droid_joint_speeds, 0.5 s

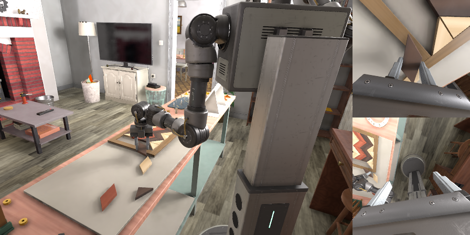R joints 128 6 -85 127 -71 35 -141, 315 -26 550, 0 0 -100, 0 -100 0, 110. L joints -8 -2 42 107 19 -101 -59, 252 491 64, 0 0 -100, 3 -100 0, 43. Torso joints 902. Base. Camera -699 415 621, 92 -9 -38, -9 -100 4

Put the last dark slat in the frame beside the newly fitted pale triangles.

[0.00, 0.00, 0.01, 0.01, 0.00, 0.00, 0.01, 0.00, 0.18, 0.15, -0.35, -0.25, 0.10, 0.03, 0.57, 0.65, 0.000, 0.000, 0.000, 0.000]
